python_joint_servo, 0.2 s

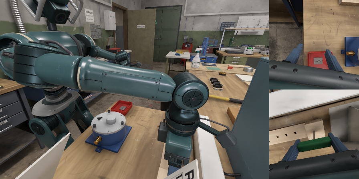R joints 97 36 -113 44 -73 82 17, 608 -388 134, 0 -1 -100, -19 -98 1, 79. L joints 63 33 -68 122 -126 93 55, 430 65 132, 37 -17 -91, -41 -91 0, 66. Torso joints 440. Base. Camera 545 -623 443, -15 90 -40, 99 16 0
right.servo_j([1.697, 0.626, -1.971, 0.768, -1.274, 1.426, 0.290])
right.gripper.move(0.079)
left.servo_j([1.104, 0.579, -1.187, 2.130, -2.200, 1.627, 0.955])
left.gripper.move(0.066)
torso.move(0.440)
base.move(0.000, 0.000, 0.000)

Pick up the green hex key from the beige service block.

right.servo_j([1.793, 0.620, -2.016, 0.771, -1.230, 1.491, 0.287])
right.gripper.move(0.070)
left.servo_j([1.105, 0.579, -1.185, 2.131, -2.198, 1.629, 0.955])
torso.move(0.439)
